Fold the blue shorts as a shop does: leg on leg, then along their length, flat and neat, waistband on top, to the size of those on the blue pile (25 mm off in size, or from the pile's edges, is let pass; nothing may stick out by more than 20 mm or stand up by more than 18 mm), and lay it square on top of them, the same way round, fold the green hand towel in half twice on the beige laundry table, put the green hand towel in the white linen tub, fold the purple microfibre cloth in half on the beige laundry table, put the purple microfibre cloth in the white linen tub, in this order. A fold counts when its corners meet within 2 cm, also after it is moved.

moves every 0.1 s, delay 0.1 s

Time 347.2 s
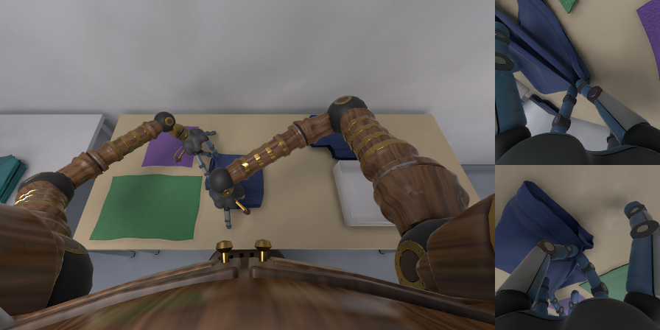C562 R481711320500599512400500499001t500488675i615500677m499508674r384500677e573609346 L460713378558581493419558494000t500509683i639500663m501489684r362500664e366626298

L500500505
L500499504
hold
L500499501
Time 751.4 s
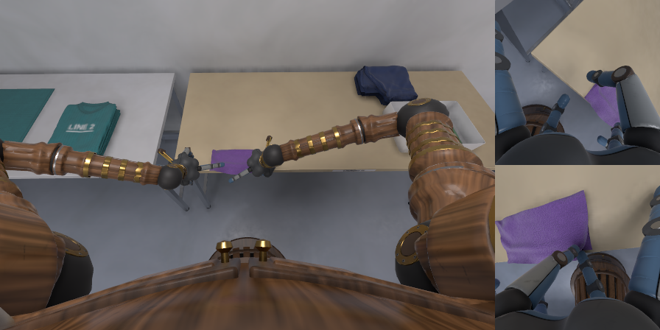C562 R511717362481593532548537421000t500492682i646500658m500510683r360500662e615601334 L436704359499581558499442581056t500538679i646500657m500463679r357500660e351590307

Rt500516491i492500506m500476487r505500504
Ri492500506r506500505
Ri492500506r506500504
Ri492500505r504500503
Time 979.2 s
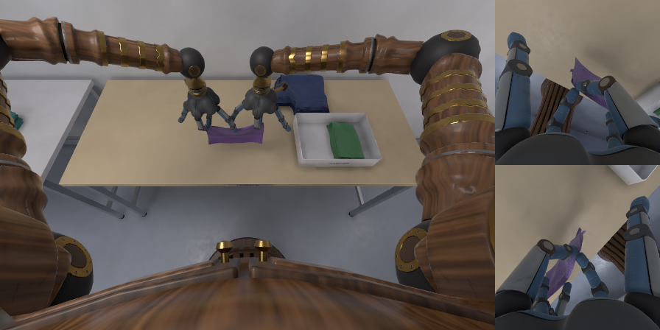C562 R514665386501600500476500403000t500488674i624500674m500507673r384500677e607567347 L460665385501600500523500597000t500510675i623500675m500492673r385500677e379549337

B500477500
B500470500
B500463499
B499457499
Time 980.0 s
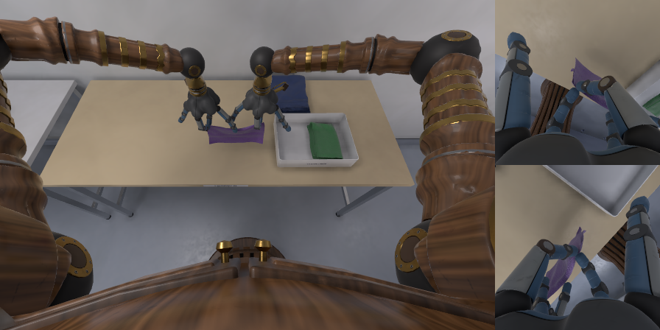C562 R514665386501600500476500403000t500488674i624500674m500507673r384500677e607567347 L460665385501600500523500597000t500510675i623500675m500492673r385500677e379549338

B499436499
B500434499
B500434499
B499434500
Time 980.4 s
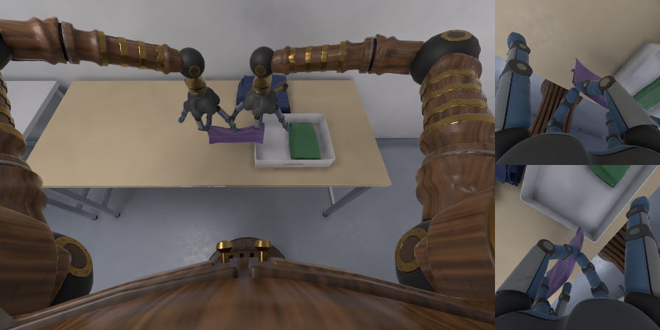C562 R514665386501600500476500403000t500488674i624500674m500507673r384500677e607567347 L460665385501600500523500597000t500510675i623500675m500492673r385500677e378549337

B499434500
B500436499
B500439499
R500499499 B499442499
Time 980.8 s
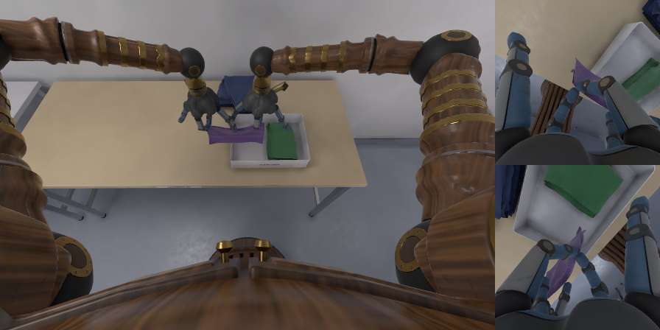C562 R514665386501600500476500403000t500488674i624500674m500507673r384500677e606567347 L460665385501600500523500597000t500510675i623500675m500492673r385500677e378549337

B499447499
B500452500
B500458500
B500464500
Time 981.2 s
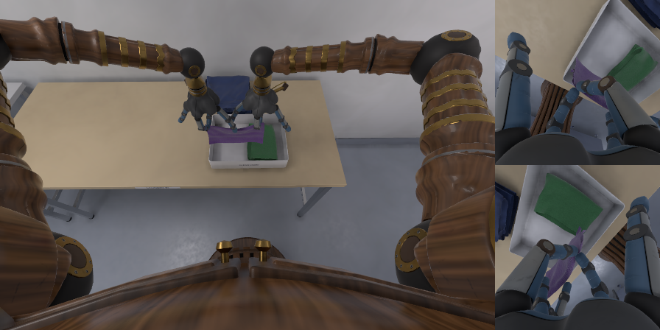C562 R513665386500600500476500403000t500488674i624500674m500507673r384500677e606567347 L460664385500600500523500597000t500510675i623500675m500492673r385500677e377549337

B500471499
B500478500
B500485500
B500493500
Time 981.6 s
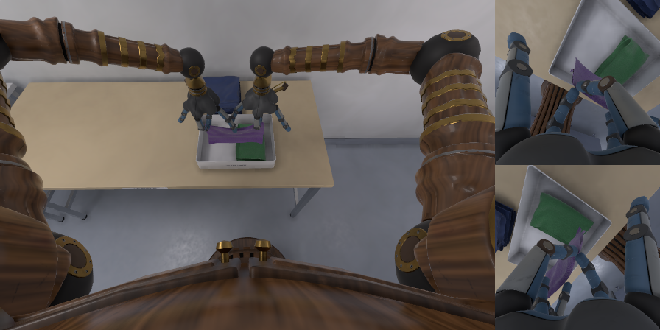C562 R513665386500600500476500403000t500488674i624500674m500507673r384500677e605567347 L459665385500600500523500597000t500510675i623500675m500492673r385500677e377549337

hold
hold
hold
hold
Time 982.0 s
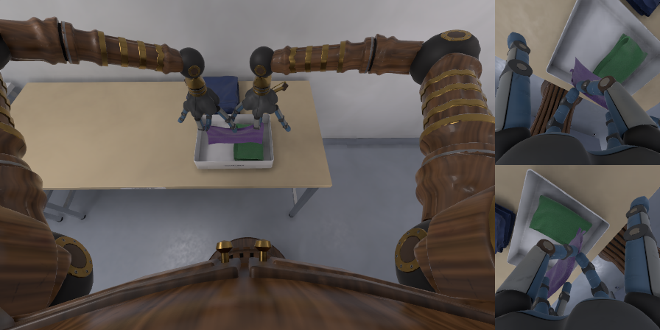C562 R514665386501600500476500403000t500488674i624500674m500507673r384500677e606567347 L460665385501600500523500597000t500510675i623500675m500492673r385500677e378549337

hold
hold
hold
hold
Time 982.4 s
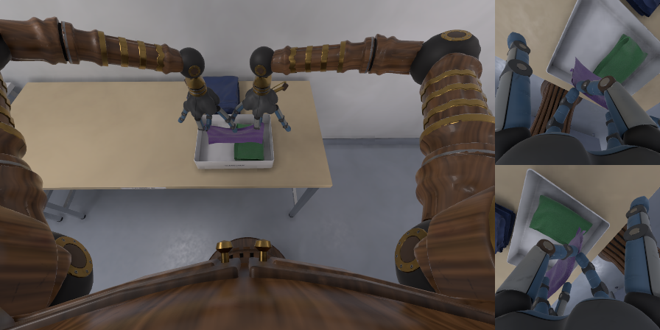C562 R514665386501600500476500403000t500488674i624500674m500507673r384500677e606567347 L460665385501600500523500597000t500510675i623500675m500492673r385500677e378549337

R500501498 L500502498
R500504498499499500500 L500504498499499500500
R500506498498499500500 L500505498498499500500
R499506498497500500500 L499506498497500500500
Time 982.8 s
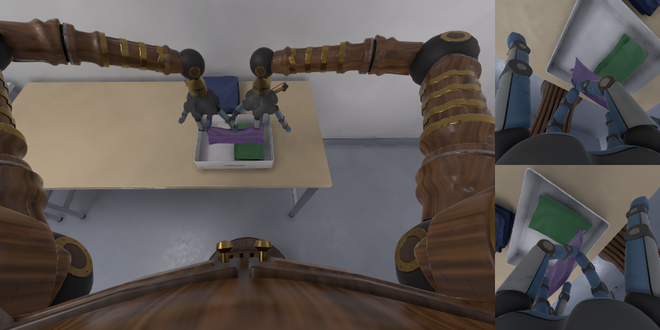C562 R514666386501600500477500403000t500488674i624500674m500507673r384500677e606568347 L460666385501600499523501597000t500510675i623500675m500492673r385500677e378549338

R499507498497500501500 L499508498497500501500
R500508498497500501500 L500509498497500501500
R500509497497500501500 L500509498497500501500
R500509498497500501500 L499509498497500501500
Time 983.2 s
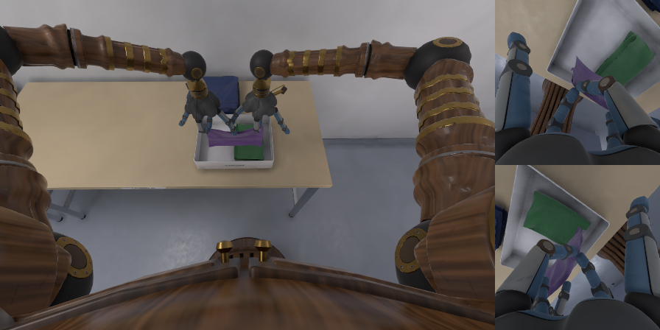C562 R513669385500600495477495403000t500488674i624500674m500507673r384500677e605571347 L460669384500600494523505597000t500510675i623500675m500492673r385500677e380553339

R500510498497500501500i505500497 L500510497497500501500
R499511498497500501500 L500511498496500501500e509511506
R499512499496500501500 L500511499496500501500e511510507
R500511499496500501500 L499512500496500501500
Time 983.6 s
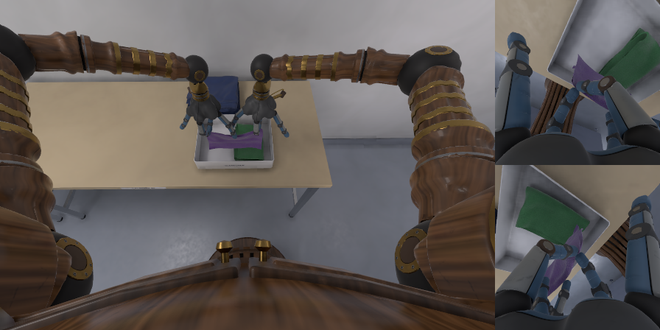C562 R513674385498599490477490403000t500488674i627500672m500507673r384500677e604576347 L459674384498599489522511597000t500510675i623500675m500492673r385500677e382557340

R500512499495500501500 L499513499495500501500
R499513500495500501500e490511502 L499513500495500501500
R499514501495500501500 L500513501495500501500
R499513501495500501500 L499513501495500501500
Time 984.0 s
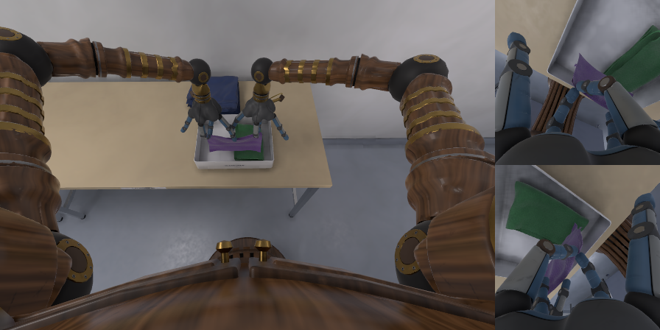C562 R513680385497598482477482404000t500488674i629500671m500507673r384500677e602580347 L459680384497598481522519596000t500510675i623500675m500492673r385500677e385562342

R500511502 L500511502497500501500
R501508504499500500500 L500509503
R500506507 L500507507e512507506
R499504511 L500505511
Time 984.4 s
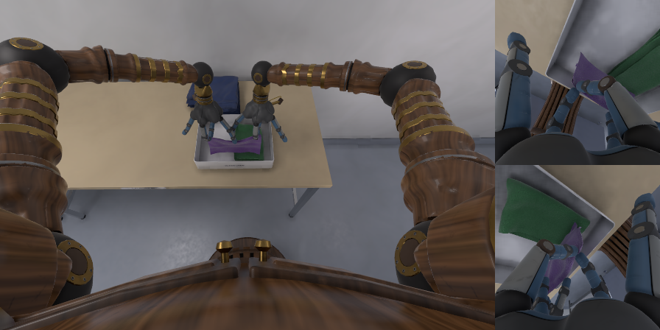C562 R512685386496597477478476405000t500488674i629500671m500507673r384500677e599585347 L459685385496597476522524595000t500510675i623500675m500492673r385500677e389568344

R500503513 L500504513
R500503513 L500505513
R500504512501500500500e488503503 L500505512501500500500
R500504511502500500500e490500503 L500504511502500500500
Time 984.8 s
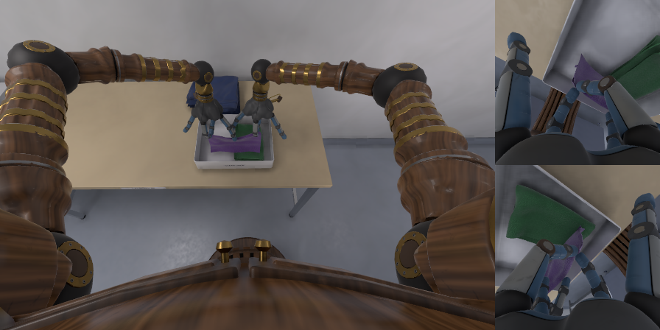C562 R512687392496597477478476405000t500488674i629500671m500507673r384500677e595586348 L458688391496597476522524595000t500510675i623500675m500492673r385500677e393570345

R500503510504500500500 L500503510503500500500
R500503509504500499500 L500503509504500499500
R500503508504500499500 L500503508504500499500
R500504508 L499504507503500500500
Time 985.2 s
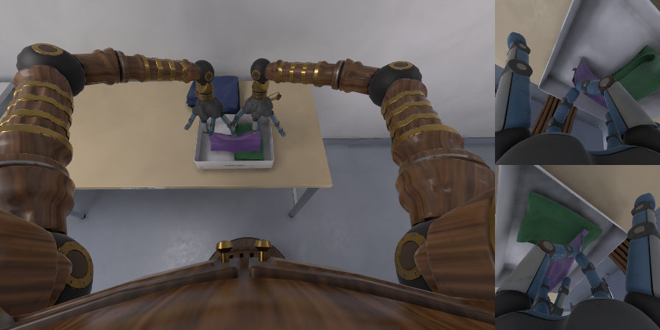C562 R512689397496598480478480405000t500488674i629500671m500507673r384500677e592586349 L458690396496598480522521595000t500510675i623500675m500492673r385500677e394572346

R500504507503500500500 L500504507503500500500
R500504506504501499500 L500504507504500499500e506503503
R500504505504501499500 L500504505504500499500e503503501
R500503504503500500500 L500503504503500499500e503505501
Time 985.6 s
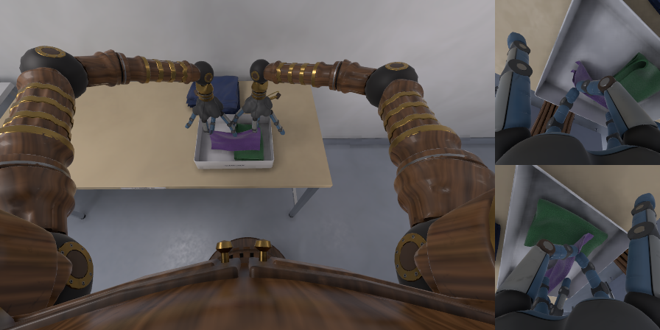C562 R512692401497599485477485404000t500488674i629500671m500507673r384500677e591587349 L458693400497599484522516596000t500510675i623500675m500492673r385500677e395573346

R500503503502500500500 L500503503502500499500
R501502503502500499500 L500502503502500500500
R501501501 L500501501502500500500
R500500500
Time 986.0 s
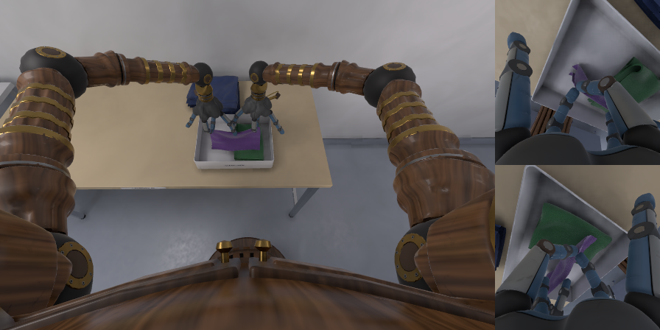C562 R512693403498599488477488403000t500488674i629500671m500507673r384500677e590587349 L458694402498599487522513597000t500510675i623500675m500492673r385500677e395573346

hold
hold
hold
hold
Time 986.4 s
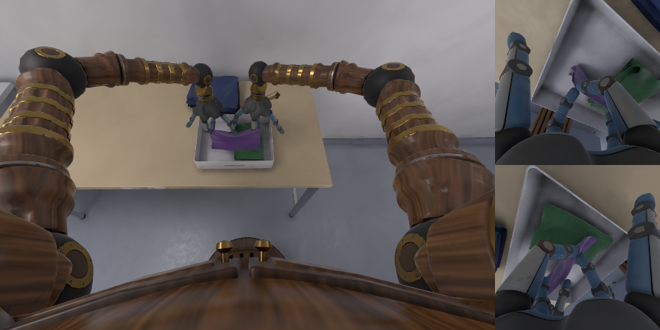C562 R512693403498599488477488403000t500488674i629500671m500507673r384500677e590587349 L458694402498599488522512597000t500510675i623500675m500492673r385500677e394573346

hold
hold
hold
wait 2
R501500500501500500500 L500500500
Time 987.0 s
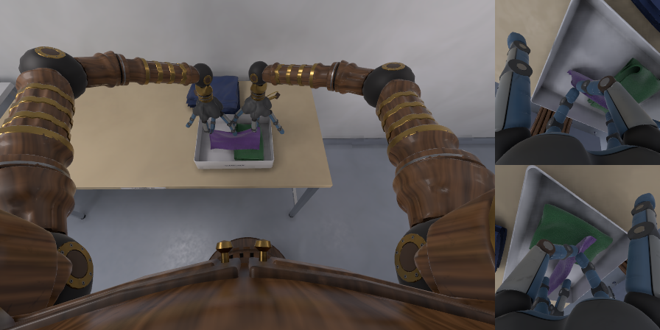C562 R512693403498599488477488403000t500488674i629500671m500507673r384500677e590587349 L458694402498599488522512597000t500510675i623500675m500492673r385500677e394573346

R501501501502500500500 L500502502501500500500
R500503502503500500500 L501503503502500500500
R500504504503500499500 L501503503503500499500
R500505504504500499500 L500504504504500499500
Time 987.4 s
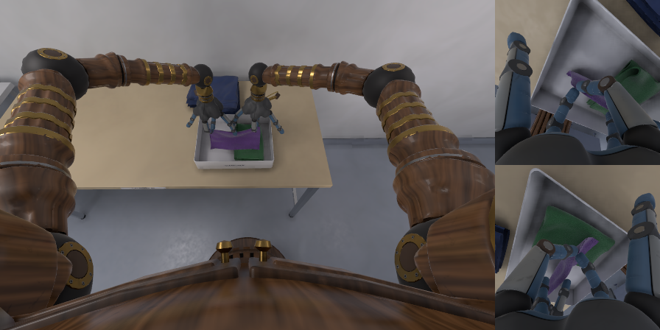C562 R512695405499600491477491403000t500488674i629500671m500507673r384500677e590587349 L458695404499600490523510597000t500510675i623500675m500492673r385500677e395574346

R500505505505500499500 L499505505505500499500
R500506505505500499500 L500505505506500499500
R501506505506500499500 L501506505506500499500
R501507505507500499500e496499501 L501507506506500499500
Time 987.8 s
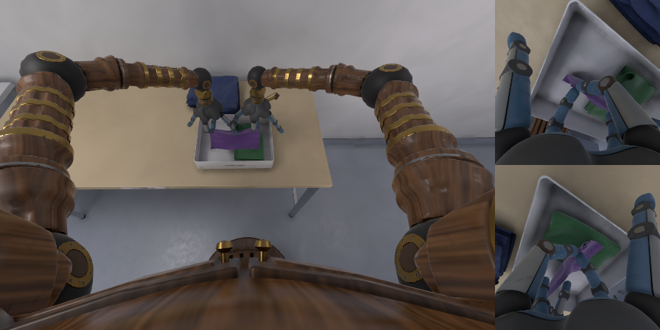C562 R512697408501600498476498403000t500488674i629500671m500507673r384500677e589588349 L458698407500600498523502597000t500510675i623500675m500492673r385500677e393575345

R501508505508500498500 L500508506507500498500
R500508506508499498500 L500508506508500498500
R499508506508499499500 L500508505509500498500
R500508505509500498500 L500508505509500498500e499504499
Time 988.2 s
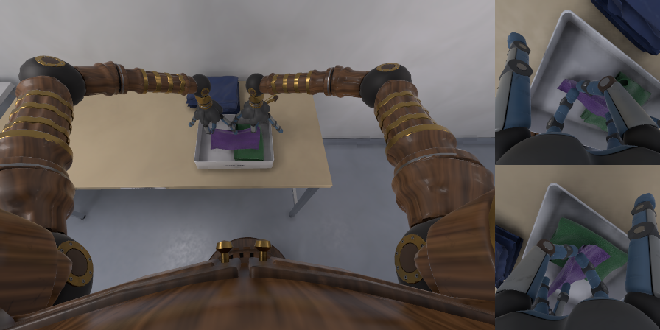C562 R513702411503599509477510403000t500488674i629500671m500507673r384500677e589588350 L459702410503600508523491597000t500510675i623500675m500492673r385500677e391577344

R501509504509500498500 L500508504508500498500
R501508504508500498500 L501507504508500498500
R501509504508500499500 L500508504509499499500
R500508504508500499500 L500507504508500499500
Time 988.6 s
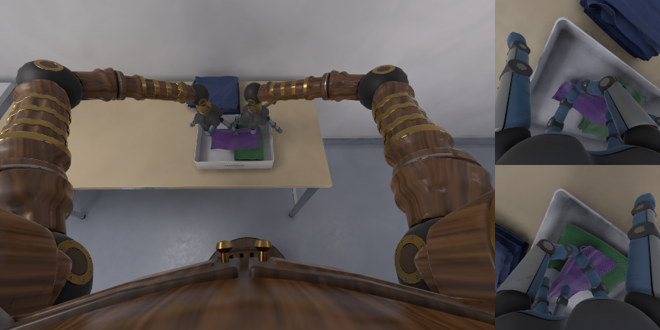C562 R513706414506597522478523405000t500488674i629500671m500507673r384500677e587589350 L459707413506598520522479595000t500510675i623500675m500492673r385500677e389578342

R501507503507500499500 L501507503507500498500
R500506502506500499500 L500506502506500498500
R500505501505500499500 L500505501505500499500
R500504501503500499500 L500504502504500499500
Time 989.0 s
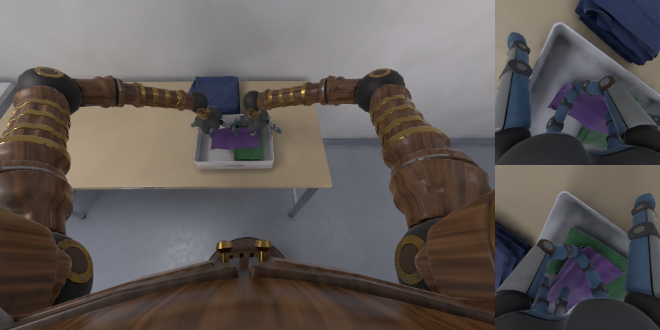C562 R513709416508595531478532408000t500488674i629500671m500507673r384500677e587591349 L459710415508595530521469593000t500510675i623500675m500492673r385500677e387581341

R500503501502500499500 L501503501504500499500
hold
R501500498501500500500
hold
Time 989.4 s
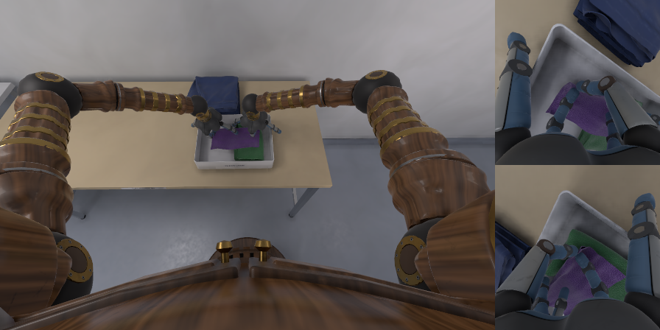C562 R513711417509594533479535409000t500488674i629500671m500507673r384500677e586592349 L459711416509594534521465591000t500510675i623500675m500492673r385500677e386584340

hold
hold
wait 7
R500499498 L500499498
hold
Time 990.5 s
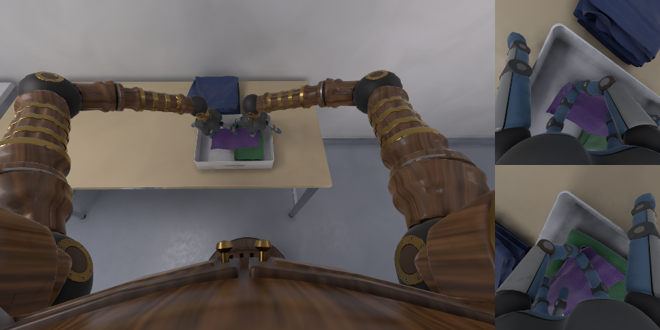C562 R513711417509594534479535409000t500488674i629500671m500507673r384500677e586592349 L459711416509594534521465591000t500510675i623500675m500492673r385500677e386583340

R501499498 L501499497t500495497m500508495
R501499497 L501499497t500497498m500505497
Rm500492495 Lt500498499i509500494m500504498
R501499498t500502499i504500497m500497498r492500496 L500499498t500501500m500501500r492500496
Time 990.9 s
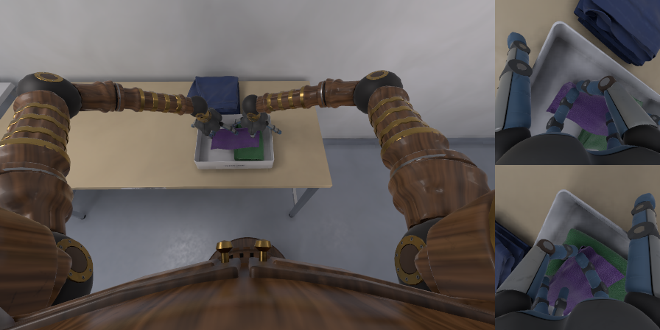C562 R513711416509594534479535409000t500488674i629500671m500507673r384500677e586592349 L459711416509594534521465591000t500511675i623500675m500492674r385500677e386584339

R501499498t500495503i510500493m500507503r483500491 L500499497t500506502i516500489m500493503r480500489
R500496497499500501500t500491505m500514506r472500482 L501496497499500501500t500511504i521500484m500487505r481500489
R500493497498500501500t500490504i516500487m500515506r479500485 L501493497498500501500t500508503m500489504r480500487e507493506
R501491498497500500500t500492502i512500490m500512504r490500492e497493503 L501490497497500501500t500508502i508500493m500490503r486500489
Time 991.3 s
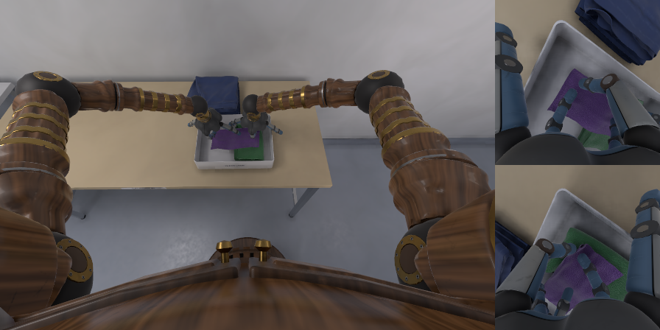C562 R513710416508594533478534408015t500481678i636500666m500516677r362500664e587592349 L459710415508594533521466592016t500519678i640500663m500483677r366500667e386583340

R501489498497500501500t500497500i508500493m500505501r495500496 L501489497497500501500t500503500i503500497m500496501
R500488498497500501500t500496500m500505500 L501488497497500500500t500505500m500494500
R501488498496500501500t500498500m500503500 L500487498496500501500t500502500m500497500
R501487498496500501500t500496500m500505500 L499486498496500501500t500505500m500495500
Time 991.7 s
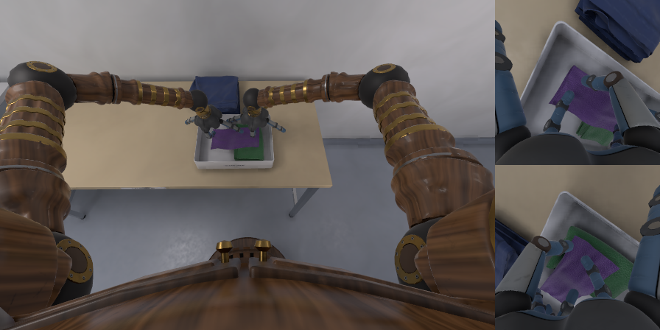C562 R513705415507596528478529407030t500475678i646500658m500525678r355500659e588588350 L459705414508596528521471593030t500525679i645500658m500476679r355500658e386578341

R501486499496500501500 L501487498496500501500t500503500
R500487499496500501500t500496500m500504500 L501488498496500501500t500504500m500495500
R500487499496500501500 L501487498496500501500m500497500
R500488498496500501500t500496500m500504500 L501487498496500501500t500504500m500496500
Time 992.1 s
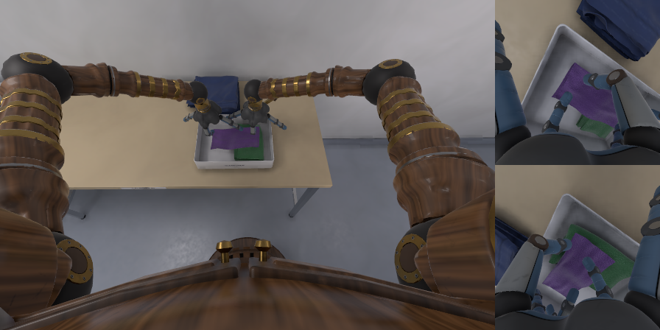C562 R513700415506597523478523405039t500471678i646500657m500529679r354500658e589585350 L459700413506597522522477595039t500529679i646500658m500471679r354500658e387574342

R500489498497500500500 L501489497496500501500
R501491499497500500500t500496500m500504500 L501491498t500504500m500496500e505496503
R501492499 L500492499498500500500e505496503
R500495499 L500495499e504500502
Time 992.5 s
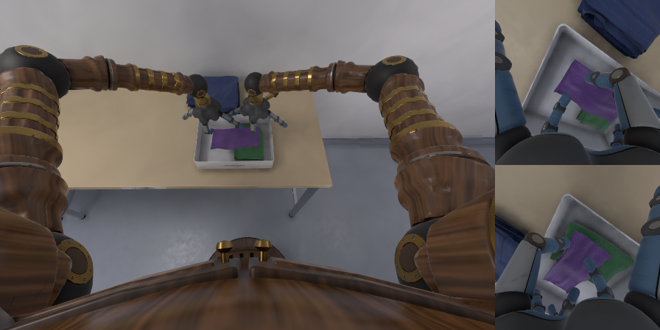C562 R513696414505598518478519404047t500466678i646500657m500533678r354500658e590583350 L459696413505598518522481596047t500534679i646500658m500467679r354500657e388571343

R500498499
hold
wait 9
R503497499t500498500m500502500 L500499496499500501500t500503500m500497500
R505496499t500497500m500503500 L500499494498500501500
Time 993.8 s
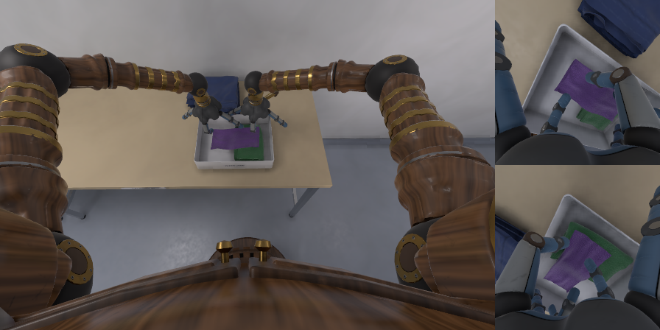C562 R513695414505598518478518404049t500465678i646500657m500534679r354500658e590583350 L459696413505598517522482596049t500535679i646500658m500466679r354500657e388570343

R506495499 L501499493498500500500t500504500m500495500
R507495498t500497500m500503500 L501499492497499500500m500497500
R507494499 L500500492497499501500t500504500m500495500
R508493499499500500500t500497500m500503500 L500500493497500501500m500497500
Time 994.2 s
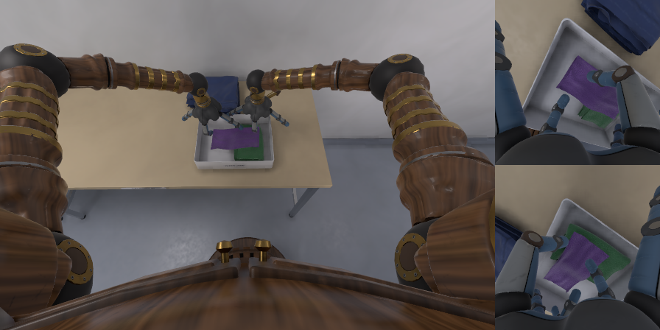C562 R515693414505598518478519404055t500462678i646500657m500537679r354500658e592582350 L459696410504599513521486597058t500539679i646500658m500461679r354500657e388570343

R509493498e505495499 L501500492497500501500t500505500m500495500
R510493498t500498500m500503500 L501499492496499501500t500503500m500497500
R510492498 L500499492496499501500t500505500m500495500
R510491498t500497500m500503500 L500499492496499501500t500503500m500497500
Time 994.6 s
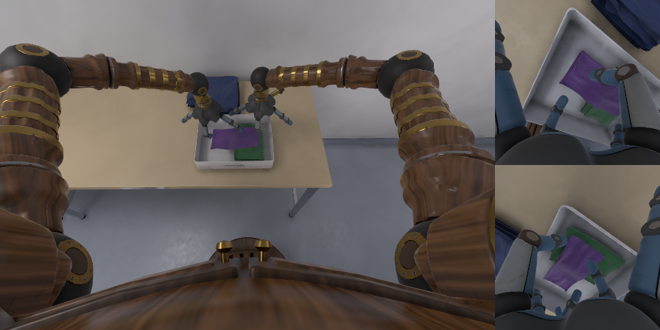C562 R519691414505598517478518404061t500459678i646500657m500540679r354500658e596579349 L459696407503600508521491597068t500544679i646500658m500457679r354500657e389570343

R510491497 L501500492496499501500t500505500m500495500
R511492497t500497500m500503500 L501500492496499500500t500503500m500497500
R512491497 L501499491496499501500t500505500m500495500
R512490496t500498500m500503500 L500499491496499501500t500502500m500497500
